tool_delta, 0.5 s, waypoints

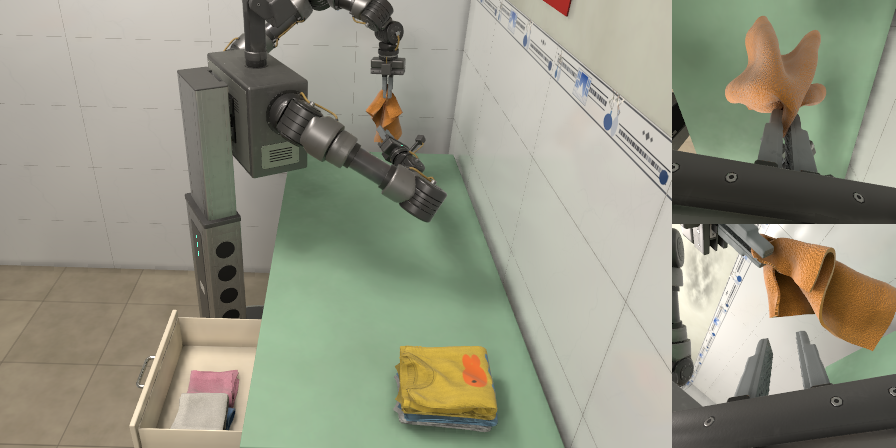R 186 774 1836, -35 -24 91, 71 56 42, 26. L 197 673 1927, 5 100 -5, 97 -6 -23, 5. Base. Camera 1838, 2 53 85, 100 -3 0

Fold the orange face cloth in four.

R509491511508512515500 L503505489501499517495 B500500500
